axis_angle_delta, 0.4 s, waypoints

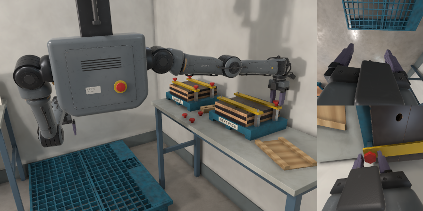R 93 -926 1020, 0 0 -100, 98 22 -1, 43. L 525 214 848, 0 0 -100, 0 -100 0, 94. Base. Camera -973 68 1501, 90 -27 -34, -30 -95 -5

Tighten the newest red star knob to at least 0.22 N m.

right position: 0.0 0.0 0.0; rotation: 0.19 -0.16 -0.97 0.1; gripper: 2.3
left position: 0.0 0.0 0.0
base: 0.0 0.0 0.0
